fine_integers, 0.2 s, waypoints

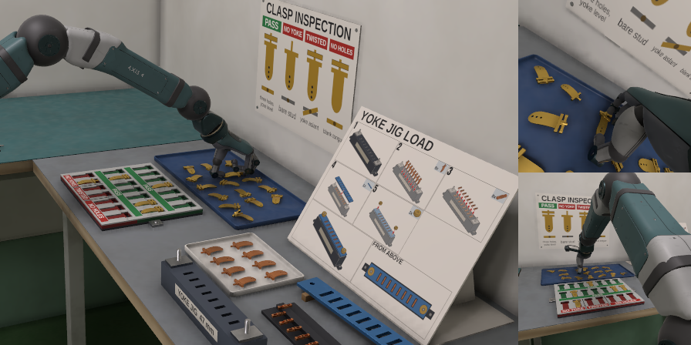R 365 -652 0, 13 3 -99, 23 -97 0, 25, tips 16 19 107, 16 74 107, 6 44 69. Base. Camera -1359 -509 672, 93 -11 -35, -10 -99 6
36511,-65200,18,-30994,-3549,-2126,2491,1632,1900,10658,1641,7416,10712,645,4365,6926,0,0,0

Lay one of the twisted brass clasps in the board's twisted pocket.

36516,-65212,46,-31013,-3568,-2105,1022,1634,2253,10560,1665,7152,10671,645,4364,6681,-3,0,0
